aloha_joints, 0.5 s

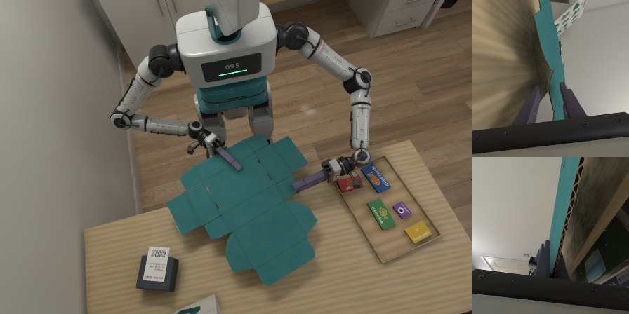R joints 13 51 -76 126 102 42 -164, 396 -44 90, 83 56 -1, -1 0 -100, 3. L joints 39 51 -53 75 -32 61 -8, 519 157 87, 19 -96 -19, 6 -18 98, 44. Torso joints 349. Base. Camera 865 -61 1174, -43 1 -90, 18 98 -7
[0.673, 0.891, -0.931, 1.304, -0.563, 1.057, -0.144, 0.34, 0.226, 0.885, -1.328, 2.191, 1.782, 0.737, -2.855, 0.02, 0.349, 0.000, 0.000, 0.000]

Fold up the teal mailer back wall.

[0.729, 0.727, -0.972, 1.234, -0.621, 0.979, -0.121, 0.34, 0.224, 0.882, -1.329, 2.180, 1.753, 0.740, -2.834, 0.00, 0.349, 0.000, 0.000, 0.000]
